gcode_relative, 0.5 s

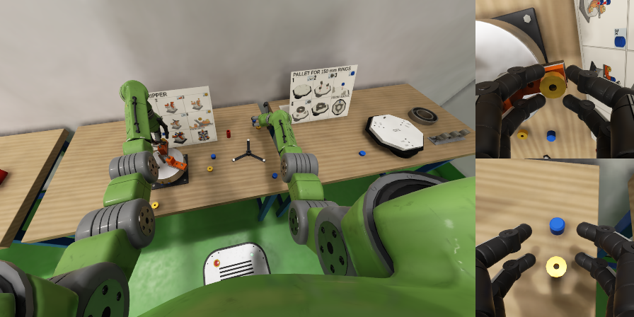R 797 -290 70, 76 14 -63, 17 -98 0, 45, tips 18 -31 146, 18 31 146, -18 31 146, -18 -30 146. L 687 246 139, 0 0 -100, 97 -25 0, 20, tips 18 18 147, 18 -18 146, -18 -18 146, -18 17 146. Base. Camera 107 -15 737, 54 -11 -83, -21 -98 0

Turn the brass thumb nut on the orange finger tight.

T1 G91 G1 X-0.2 Y0.3 Z0.3
T2 G91 G1 X-0.5 Y-0.1 Z1.0 A0.0 B0.0 C58.1 S20.4
T2 M100 (middle) 0.0 4.8 0.0
